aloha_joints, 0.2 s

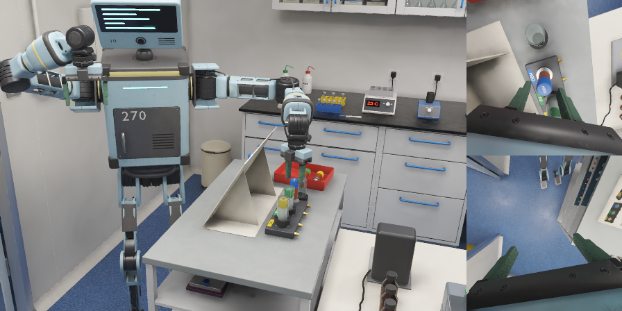R joints 122 38 -73 101 -66 115 -109, 389 -187 431, 0 0 -100, 0 100 0, 110. L joints 105 76 -102 89 -89 82 135, 428 527 134, -1 0 -100, 85 53 -1, 51. Torso joints 504. Base. Camera 1985 36 840, -92 15 -36, 16 99 1
[1.825, 1.318, -1.787, 1.552, -1.549, 1.429, 2.359, 0.47, 2.131, 0.666, -1.272, 1.756, -1.144, 2.011, -1.911, 1.00, 0.504, 0.000, 0.000, 0.000]

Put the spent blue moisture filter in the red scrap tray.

[1.778, 1.310, -1.798, 1.542, -1.558, 1.371, 2.358, 0.47, 2.131, 0.667, -1.271, 1.757, -1.144, 2.011, -1.910, 1.00, 0.504, 0.000, 0.000, 0.000]
